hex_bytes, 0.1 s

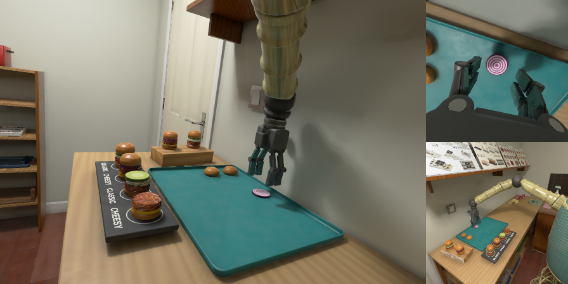R 185 218 651, -1 100 0, 48 0 -88, 71. Base. Camera 285, 3 21 98, 99 -14 0

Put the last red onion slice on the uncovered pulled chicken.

80B80180F8008008005D9800800800
